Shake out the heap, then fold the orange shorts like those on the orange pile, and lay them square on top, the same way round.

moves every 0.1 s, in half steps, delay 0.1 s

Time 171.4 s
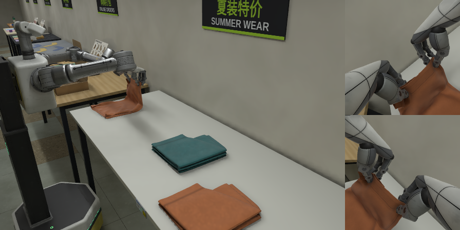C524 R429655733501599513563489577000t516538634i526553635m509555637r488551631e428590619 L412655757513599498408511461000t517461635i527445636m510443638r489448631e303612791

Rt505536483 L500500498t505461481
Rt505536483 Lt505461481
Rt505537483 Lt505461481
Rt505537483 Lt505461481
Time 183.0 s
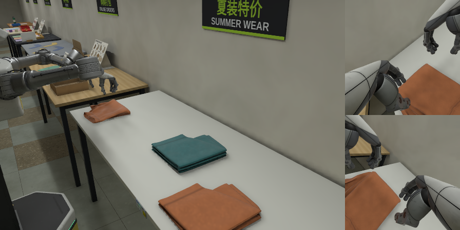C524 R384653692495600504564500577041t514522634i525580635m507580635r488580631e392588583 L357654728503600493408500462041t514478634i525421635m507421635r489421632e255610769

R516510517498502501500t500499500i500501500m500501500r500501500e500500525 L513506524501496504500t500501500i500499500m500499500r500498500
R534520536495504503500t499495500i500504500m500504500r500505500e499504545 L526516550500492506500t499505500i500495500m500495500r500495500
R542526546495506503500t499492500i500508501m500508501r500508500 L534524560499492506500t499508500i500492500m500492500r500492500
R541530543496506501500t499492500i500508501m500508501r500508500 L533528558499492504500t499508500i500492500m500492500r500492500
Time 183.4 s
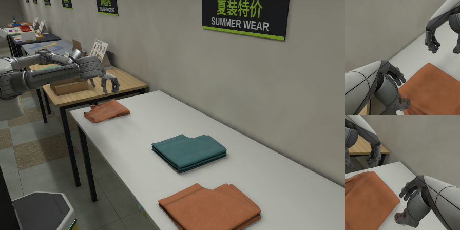C524 R387655695494600503565502576044t514521634i525581635m507581635r488581631e392588587 L360655732501600494409498459044t514479634i525419635m507419635r488418632e257610768

R536530538496504501500i500505500m500505500 L528528551499492504500e516508494
R532532535496504501500 L526530546499490504500
R529534532496506501500 L525532541501490504500
R528538530496506501500 L526538537501492504500
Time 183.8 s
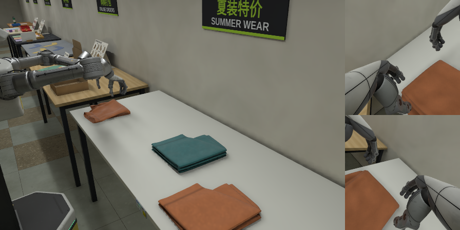C524 R395662704492600499567506574059t512513634i525589635m507589635r488589631e391592597 L367662744497600492411494454060t512487634i525411635m507411635r488411632e260612767

R526540527496506501500 L524540535499492504500
R522542526498506501500 L521540530499490504500
R519542523498504501500e492526541 L520540526501490504500
R517542521498502501500 L520542519501492504500
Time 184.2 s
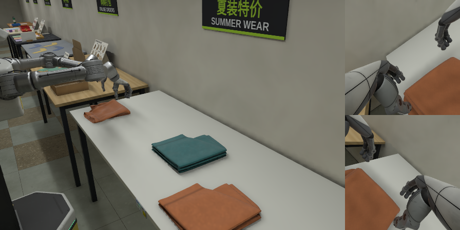C524 R401671710490599495570511571060t512513634i525589635m507589635r488589631e390597606 L372671752494599490415490448060t512487634i525411635m507411635r488410632e265616765

R516546519498502500500 L518546519
R513552516 L516552517
R509554513 L514556512
R504556507 L508560508e516532486
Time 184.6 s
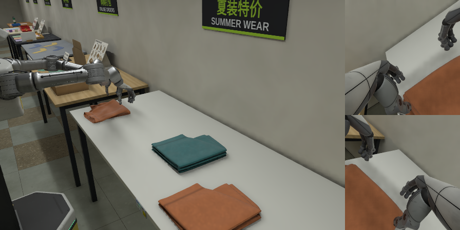C524 R405683715489599493571513570060t512513634i525589635m507589635r488589631e388606614 L376683757491599490417487446060t512487634i525411635m507411635r488410632e270623761

R501558502 L504560501
R498552500 L500554500
R499532498 L499534498
hold
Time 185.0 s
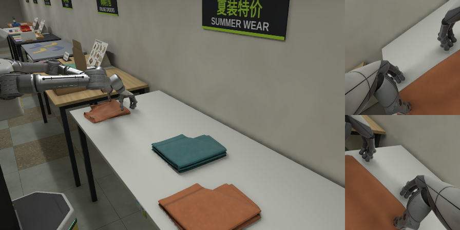C524 R406694716489599494571513570060t512513634i525589635m507589635r488589631e387612615 L377694758491599490417488445060t512487634i525411635m507411635r488410632e271628759

hold
R499498498
hold
Rt500499500
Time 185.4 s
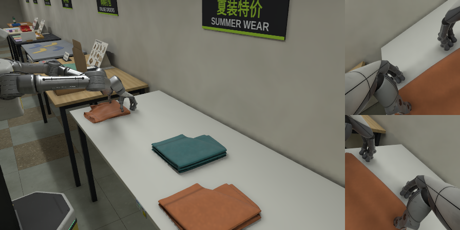C524 R406695716489599494571512570060t512513634i525589635m507589635r488589631e387613616 L377695758492599490417488445060t512487634i525411635m507411635r488410632e271629759

hold
L499496498
hold
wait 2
R499502498 L499502496
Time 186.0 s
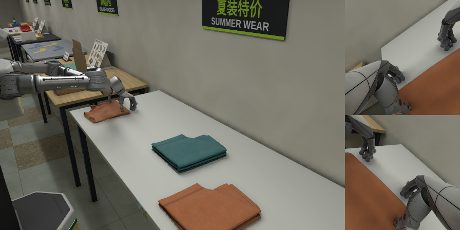C524 R406695716489599494571512570060t512513634i525589635m507589635r488589631e387613616 L378695758492599490417488445060t512487634i525411635m507411635r488410632e271629759

R499504498e497502512 L501504494
R499506498 L501506494
R499506498 L501506494
hold
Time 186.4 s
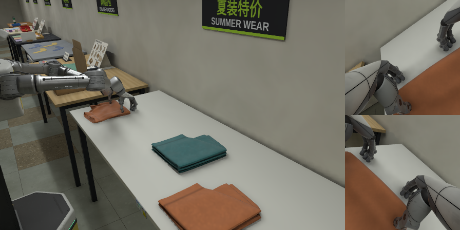C524 R406696716489599494571512570061t512512634i525589635m507589635r488589631e387613616 L378697757492599490417488445060t512487634i525411635m507411635r488410632e272630759

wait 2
Rt500500499 Lm499500501
Rt500502500i500498500m500499500r500498500 Lt500497500i500502500m499501500r500502500
R497500497t501505500i500495500m500495500r500495500 Lt501494500i500505500m500505500r500505500
Ri500495500 L497500497i500505500m500505500
R495500495t501505500i500495500m500495500r500495500 L495500495i500505500m500504500r500505500
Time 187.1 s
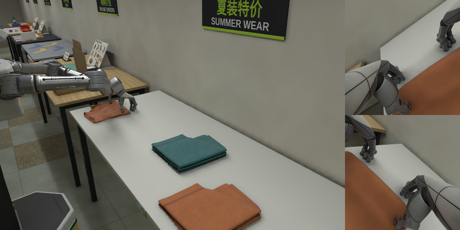C524 R405697716489599494571512570055t513515634i525586635m507586635r488586631e387614616 L378697757492599491417488445054t513484634i525415635m506414635r488414632e272630758

R495500495502500499500t501504500i500495500m500496500r500495500 L495500495500500498500t501496500i500505500m500504500r500506500
R495500495t501504500i500495500m500496500r500495500 L495500495i500505500m500504500r500506500
R495500495t501504500i500495500m500496500r500495500 L495500497t501496500i500505500m500504500r500506500
Rt501504500i500495500m500496500r500495500 L495500497500500498500t501496500i500505500m500504500r500506500
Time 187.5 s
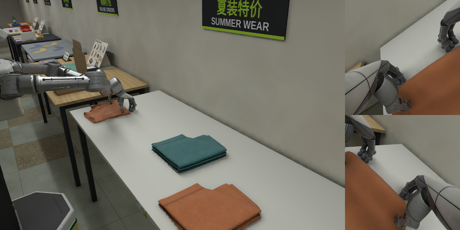C524 R405697715490599495571511570046t513518634i525579635m507581635r488580631e388614615 L377697756493599491417489446044t513481634i525421635m506419635r489421632e271631759

R497500497500500498500t501504500i500495500m500496500r500495500 Lt501496500i500505500m500504500r500506500
R495500497t501504500i500495500m500496500r500495500 L495500497t501496500i500505500m500504500r500506500
R495502495502500499500t501504500i500495500m500496500r500495500 L495500495502500499500t501496500i500505500m500504500r500506500
R495502495t501505500i500495500m500496500r500495500 Lt501496500i500505500m500504500r500506500
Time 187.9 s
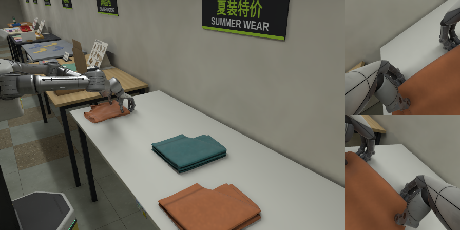C524 R404697715490599495571511570038t514521634i525574635m507576635r488574631e388614614 L377697756493599491417489446037t514478634i525426635m506424635r489428632e270631759

Ri500495500m500496500r500495500 L497502495t501496500i500505500m500504500r500506499
R495502497t501505500i500494500m500496500r500495500 L495502495t501495500i500505500m500504500r500506499
R495504495502500499500t501505500i500494499m500496500r500495500 L495502497500500498500t501495500i500505500m500504500r500506500
R495504495t501505500i500494499m500496500r500495500 L495502497t501495500i500506500m500504500
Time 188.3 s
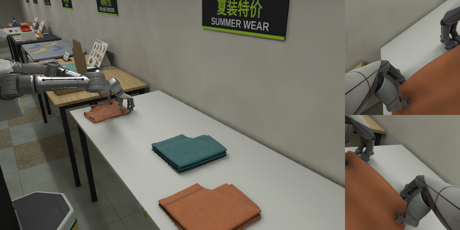C524 R403697714491599496571510570028t514525634i525567636m506570635r488567631e388614613 L376697755494600492417491445027t515474634i525433636m506430635r489436631e269631760

R495504495t501506500i500494500m500496500r500495500 L495502495t501494500i500506500m500504501r500505500
R495506495500500498500t501506500m500496500r500494500 L495504495500500498500t501494500i499507499m500504500r500506500
R495506495t501507500i499494500m500496500r500494500 L495504495t501493500i499508499m500505500r500506500
R495506495t501507499i499493499m500496500r500494499 L495506495t501492500m500505500r500506500
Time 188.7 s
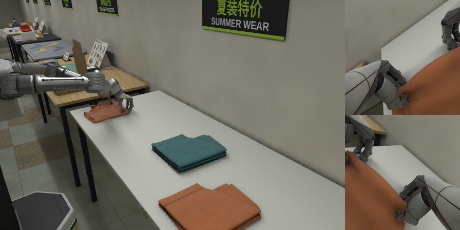C524 R403697714491600497571508570021t515527635i526563636m506566635r488562632e388615612 L375697755495600492417492445020t515471635i525437636m506434636r489441632e269632760

R495506495502502499500t500502499i499492499m500495500r500493499 L495506495502500499500t501492499i500506499m500505500r500506499
R495508495i500492499m500495500r500494500 L495506495t501496499i500507499m500505500
R495508495t500501500i500492499m500495500r500495500 L495508497m500506500
Ri499493498m500495500r500496500 Li499507499m500505500r500501500
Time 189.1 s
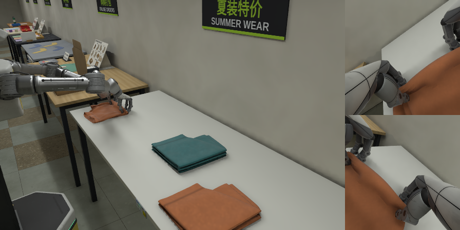C524 R402697713492600498571507570014t515529634i526558637m506560635r488555632e389615611 L375697754496600493417493445011t515468635i526442636m506440636r488448631e268632760

Rm500495500 L497506497i499502499m500506499
Ri499498500m500495500 Lm500507499
Rt501505500i499498500 Lt502482496i497509497m500505498
Rt502519496i497490496m500496497 Lt504468489i496516493m499508495
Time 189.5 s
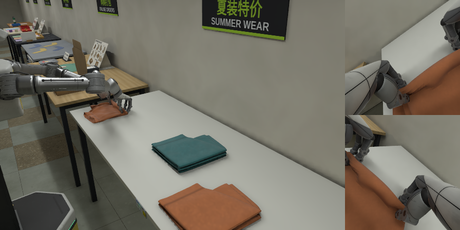C524 R402697713492600498572507569011t515527635i525554636m507555636r488552632e389615611 L375697754496600493417493445009t515470635i525446636m507445636r488448632e268632760

Rt504532490i495482492m499492495 Lt506457482i494522489m499511493
Rt505541483i494478489m499489493 Lt505460482
Rt505540483m499489494 Lt505462483
Rt505539484 Lt505462483m499513493
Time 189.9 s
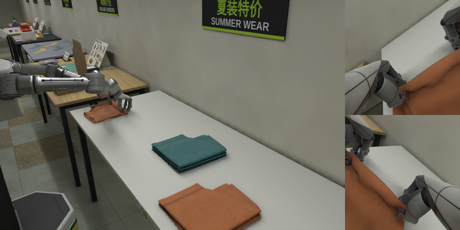C524 R402697713492600498572507570005t515531634i525551635m507554635r488553632e389615611 L374697754496600493417493445004t516465634i526446636m507444636r488448632e268632760

R499506498t505539484i494480490r501493496 Lt505461483
R499502498t505540483m498488494 L498502500t505461483m498514493
R499498496t505540483 L497498497t505461483
R497496495t505540483 L497494497t505461482
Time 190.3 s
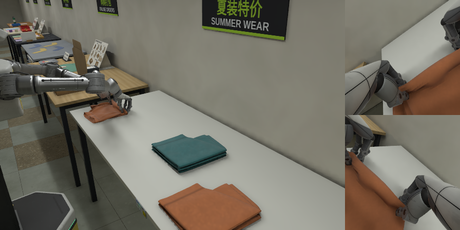C524 R402696713492600498572507569004t516532634i525551635m508554635r489552632e389615611 L374697754496600493417493445004t516465634i526446636m510444636r488447632e267632760

R497494497t505540483m497488494 L496490499t505461482
R497490497t505540483 L496488499t505461482
R497484495t505540483 L497484497t505461483e502490500
R496474493t505540483m498487494 L495474495t505461482e499480504
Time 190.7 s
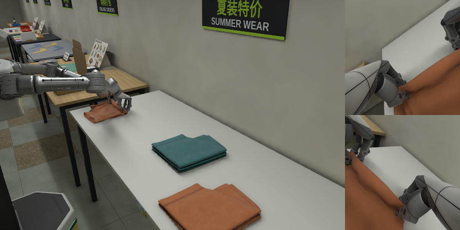C524 R402695713492600498571507570004t516532634i525551635m508553635r489552631e389614610 L374695754496600493417493445004t516465634i526446636m510444636r488447632e267631761

R492466492t505540483 L491464494t505461482
R489462493t505540483 L490462491t505460482m496515493
R489460493t505540483 L490460491t505460482
R490460491t505540483e502472499 L489460493t505460482
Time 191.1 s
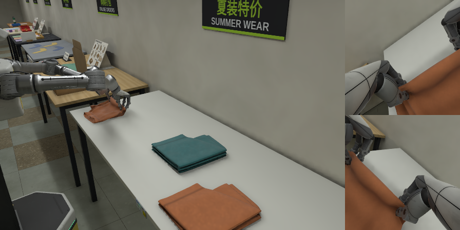C524 R400689712493600498572507570004t515532634i525552635m503552635r489550630e390610608 L373689753496600494417493445004t516465634i526446636m510444637r488447632e266627762

R488462491t505541483e501472496 L488460491t505460482e501492502
R488460491t505541483e501476494 L488462491t505460482e497480505
R488462489t505541483e502480492 L488464491t505460482
R488462489500498498500t505540483e502480492 L488462491500500498500t505460482
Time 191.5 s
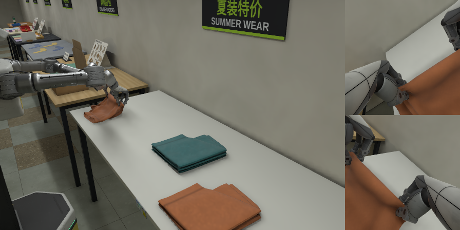C524 R398681710493600498572507570004t515532635i525552635m503552635r489550630e390604606 L371681751496600494417493445004t516465635i526446636m510444637r488448632e264623764

R486462490t505540483e502480492 L486462490t505460482m496516492
R486464490t505540483e500478494 L485462488t505460482
R485466488t505540483e500478494 L485464488500500500500t505460482
R485464488500500500500t505540483 L484464490t505461482
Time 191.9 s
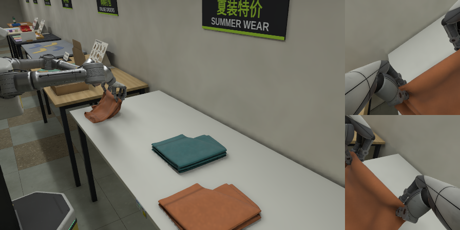C524 R396674708494600498571506570004t515532635i525552635m503552635r489550630e391599604 L368674749497600494417494445002t516464635i526446636m502445637r488449631e262619766

R486460488502500499500t505540483 L486458488500500498500t505461482
R483464485t505540483 L483466485t505461482
R483464487500500498500t505540483 L483464487502500499500t505461482
R483464487t505540483 L483464487t505461482
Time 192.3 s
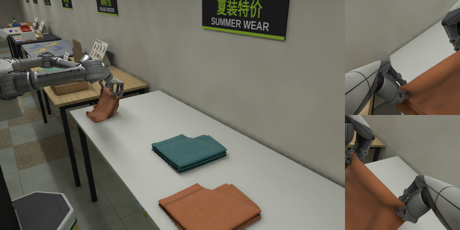C524 R393666706494600499571504570004t515532635i525552635m503552635r489550630e391595601 L365666747498600494417495445002t516464635i526446636m501446637r488450631e260615767

R485470488500500498500t505540483 L485470488t505461482
R492482492t505540483 L491482494t505461482
Rt505540483 L497494497500500500500t505461482
Rt505540483 Lt505461482
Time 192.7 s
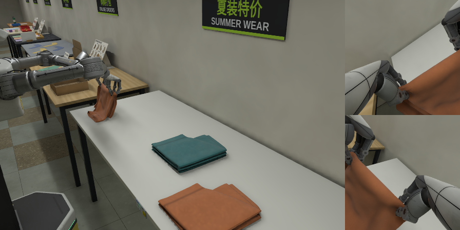C524 R390661704496600500571503570004t515532635i525552635m503552635r489550630e391592599 L362661745499600495417496445002t516463635i526446636m502446637r488450631e258613768

Rt505540483 Lt505461482
Rt505540483 Lt505461482
Rt505540483 Lt505461482
Rt505540483 Lt505461482
Rt505540483 Lt505461482
Rt505540483 Lt505461482
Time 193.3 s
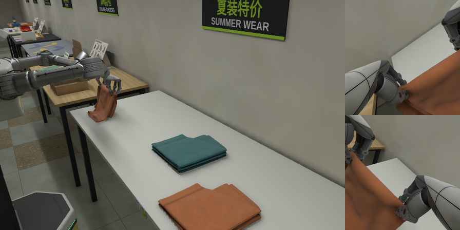C524 R390661704496600500571503570004t515532635i525552635m503552635r489550630e391592599 L363661745499600495417496445002t516463635i526446636m502446637r488450631e258613768

R495490497t505540483 L495488497t505461482
R488468491t505540483 L488466491t505461482
R481448485t505540483e496466491 L483448485t505461482
R477442484t505540483e494458490 L480442482t505461482
R479442484t505540483 L479442484t505461482
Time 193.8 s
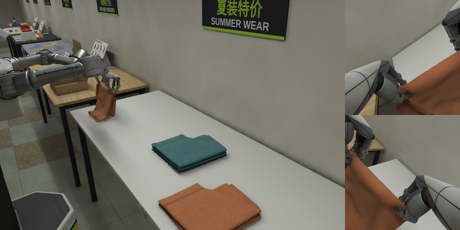C524 R388655703496600500571503570004t515532635i525552635m503552635r489550630e391588597 L361655744499600495417497445002t516463635i526446636m502446637r488450631e257610768

R479444484t505540483 L479446486t505461482e493466502
R479446486t505540483 L479446484t505461482e491464504
R479446484t505540483 L479446484t505461482
R479446486t505540483 L477446486t505461482
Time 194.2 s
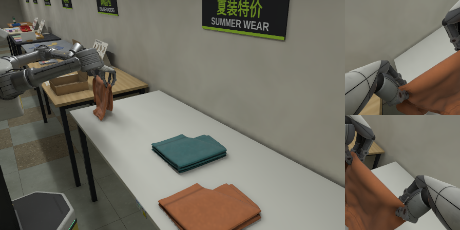C524 R384644700496600500571503570004t515532635i525552635m503552635r489550630e389580594 L357644741499600495417497445002t516463635i526446636m502446637r488450631e255602769

R477448486500502502500t505540483 L477448486500502500500t505461482
R474446487t505540483 L478446490t505461482
R467444494500504502500t505540483 L476444498500504502500t505461482
R461442498498508501500t505540483 L472442503497508503500t505461482
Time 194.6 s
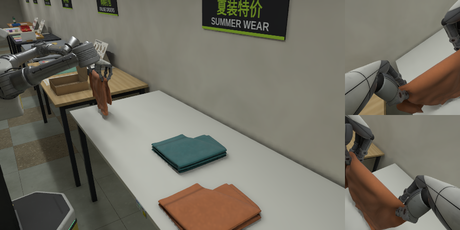C524 R379632697495600500572503569004t515532635i525552635m503552635r489550630e387571592 L352632738499600496416497445002t516463635i526446636m502446637r488450631e251594769

R456446501498510501500t505540483 L468444511498510501500t505461482
R452452502498510501500t505540483 L468452512500512502500t505461482
R451462504500510502500t505540483 L467462514500512502500t505461482
R450472504500510500500t505540483e480470530 L468472512500512502500t505461482
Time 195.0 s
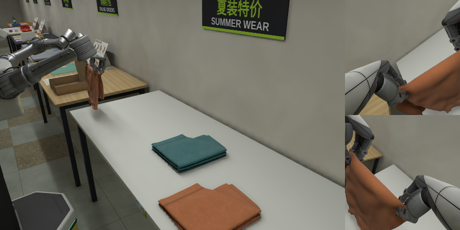C524 R371622697494600499576505565004t515532635i525552635m503552635r489550630e385566596 L346622740498600495413496451002t516463635i526446636m502446637r488450631e246590770

R450482502498512500500t505540483 L468480512500512502500t505461482e464490503
R446484503498512501500t505540483 L466484512500512502500t505461482e458488504
R443484504500512502500t505540483 L464484513500512500500t505461482
R441486506500514500500t505540483 L464486513498514500500t505461482
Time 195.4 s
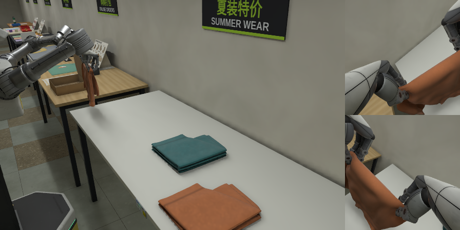C524 R360618699494600499581506558004t515532635i525552635m503552635r489549630e380559602 L339618744496600495409495459002t516463635i526446636m502446637r488450631e237587771

R441488506500516500500t505540483 L463488515500514502500t505461482
R436488507500516502500t505540483 L463488517500516502500t505461482
R434488508500516502500t505540483 L463488517500516502500t505461482
R432490509500516502500t505540483 L460490519500516502500t505461482
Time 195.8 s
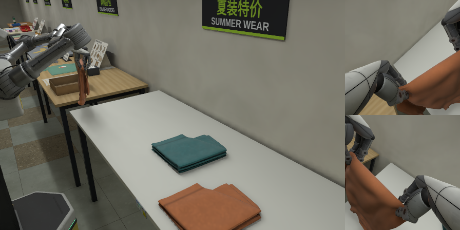C524 R347616700493600500587506548004t515532635i525552635m503552635r489549630e375554611 L331616747496600495405494469002t516463635i526446636m502446637r488450631e227586771

R431492511500516500500t505540483 L458490518500518500500t505461482
R429490513500518500500t505540483 L458490518500520500500t505461482
R424490514500520502500t505540483 L458492520500520502500t505461482
R422494515500520502500t505540483 L457492522500520502500t505461482
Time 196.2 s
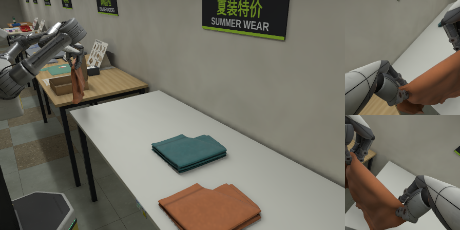C524 R333614704493600501593506537004t515532635i525552635m503551635r489549630e366549623 L323614752495600496402494482002t516463635i526445636m502446637r488450631e217585770

R419496517500520500500t505540483e432476563 L457494522500520500500t505461482
R417494518500522500500t505540483m503490494 L455494522500520500500t505461482
R415494520500522500500t505540483 L453496521500522502500t505461482
R428496517500518500500t505540483 L461494517500520500500t505461482
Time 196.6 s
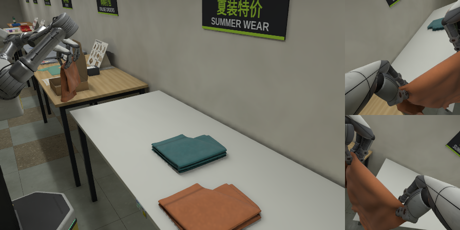C524 R313613709493600502598507520004t515532635i525552635m503552635r489550630e348543639 L312614758494600497400494498001t516463635i526445636m502446637r488450631e204583767

R459498508500510502500t505540483m502489494 L479496509t505461482
Rt505540482 Lt505461482
Rt505540483 L503498495500500502500t505462482
Rt505540482 Lt505462481m504514492
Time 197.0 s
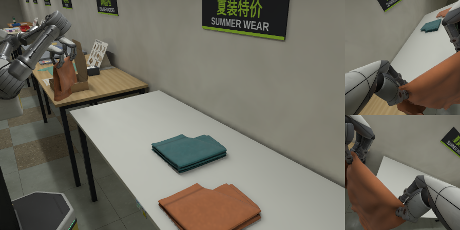C524 R306613711492600502599507514004t515532635i525552635m502551635r489549630e344543642 L308613760494600497400494505001t516463635i526445636m502446637r488450631e202583766

Rt505540482 Lt505462482
Rt505540482 Lt505462482
R497496497t505540482 L495496497t505462482
Rt505540482 Lt505462482
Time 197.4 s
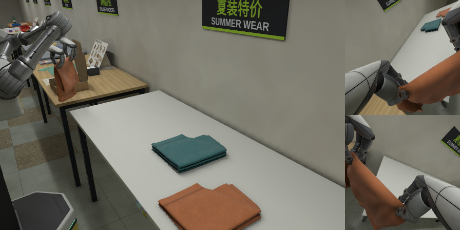C524 R306613711492600502599507514004t516532635i525552635m503551635r489549630e344543642 L308613760493600497400493505002t516463635i526445636m503445637r488449631e201583766

Rt505540482 L499496496t505462482
R499498496t505540482 Lt505462482
Rt505540482 Lt505462482
Rt505540482 Lt505462482
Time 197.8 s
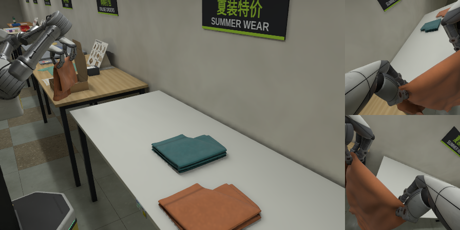C524 R306613711492600502599507514003t516532635i525552635m503551635r489549630e344543642 L308613760493600497400493505002t516463635i526445636m503445637r488449631e201583766

Rt505540482 Lt505462482
Rt505540482 Lt505462482
Rt505540482 Lt505462482
Rt505540482 Lt505462482
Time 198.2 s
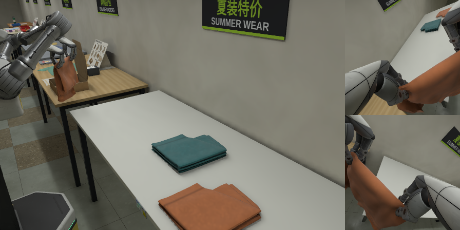C524 R305613711492600502599507514003t516532635i525552635m503551635r489549630e344543642 L308613760493600497400493505002t516463635i526445636m503445637r488449631e201583766

Rt505540482 Lt505462482
Rt505540482 Lt505462482
Rt505540482 Lt505462482
Rt505540482 Lt505462482
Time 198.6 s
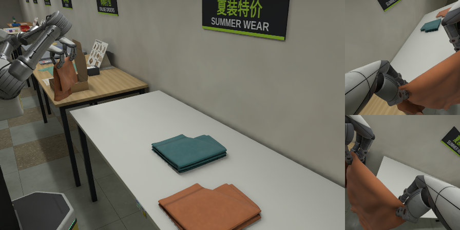C524 R305613711492600502599507514003t516532635i525552635m503551635r489549630e344543642 L308613760493600497400493505002t516463635i526445636m503445637r488449631e201583766

Rt505540482 Lt505462482
Rt505540482 Lt505462482
Rt505540482 Lt505462482
Rt505540482 Lt505462482
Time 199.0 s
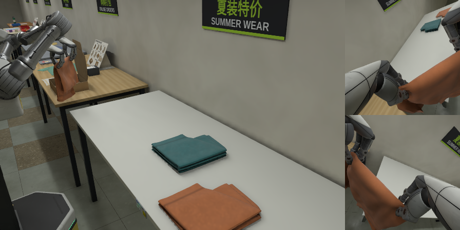C524 R305613711492600502599507514004t516532635i525552635m503551635r489549630e344543642 L308613760493600497400493505002t516463635i526445636m503445637r488449631e201583766

Rt505540482 Lt505462482
Rt505540482 Lt505462482
Rt505540482 Lt505462482
Rt505540482 Lt505462482
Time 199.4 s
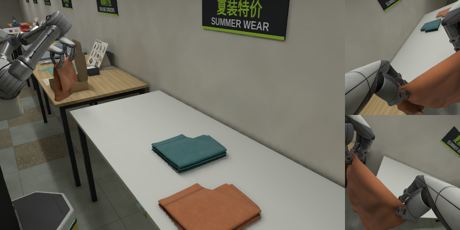C524 R305613711492600502599507514003t516532635i525552635m503551635r489549630e344543642 L308613760493600497400493505002t516463635i526445636m503445637r488449631e201583766

Rt505540482 Lt505462482 B502497498
Rt505540482 Lt505462482 B504493494
Rt505540482 Lt505462482 B508487489
Rt505540482 Lt505462482 B511482484
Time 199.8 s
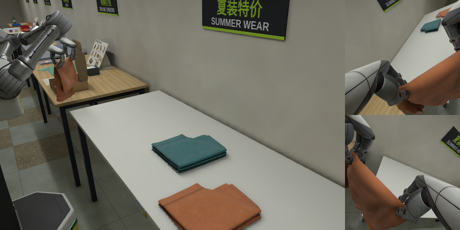C524 R307613710493600502599507513003t516532635i525552635m503551635r489549630e345543641 L310613760494600497400494506002t516463635i526445636m503445637r488449631e204583766

Rt505540482 Lt505462482 B515476480
Rt505540482 Lt505462482 B518471475
Rt505540482 Lt505462482 B520466471
Rt505540482 Lt505462482 B522462468
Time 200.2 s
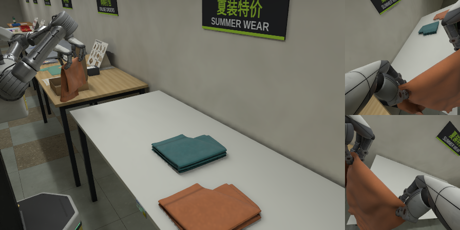C524 R326613700493600503600507506003t516532635i525552635m503551635r489549630e362543626 L332613749493600497401494513002t516463635i526445636m503445637r488449631e231583763

Rt505540482 Lt505462482 B525458464
Rt505540482 Lt505462482 B528454460
Rt505540482 Lt505462482 B530449457
Rt505540482 Lt505462482 B532446454
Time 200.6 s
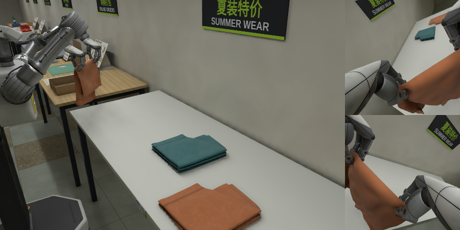C524 R354613682493600504600507495003t516532635i525552635m503551635r489549630e383543603 L366613730493600498403494523002t516463635i526445636m503445637r488449631e268583754

Rt505540482 Lt505462482 B533443452
Rt505540482 Lt505462482 B534440449
Rt505540482 Lt505462482 B535438448
Rt505540482 Lt505462482 B536437447
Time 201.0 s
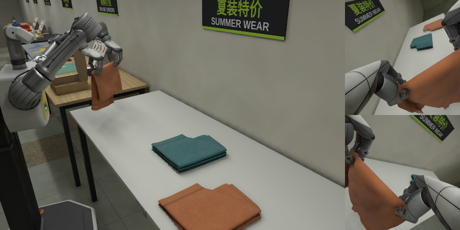C524 R384613657493600505598507483003t516532635i525552635m503551635r489549630e400542580 L402613704493600499407493535002t516463635i526445636m503445637r488449631e302583742

Rt505540482 Lt505462482 B537435446
Rt505540482 Lt505462482 B537435445
Rt505540482 Lt505462482 B537435445
Rt505540482 Lt505462482 B537435445
